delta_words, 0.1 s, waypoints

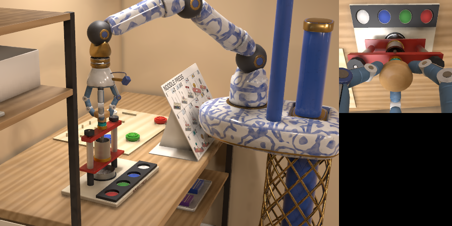R -199 496 1489, 1 100 -2, -81 0 -59, 43, tips 0 -29 146, 26 15 146, -25 14 146. Base. Camera 725, 1 31 95, 100 -3 0

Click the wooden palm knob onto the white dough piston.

R down 10 tipaway 0 close 16t500525488i468482481m531482481 B500500500
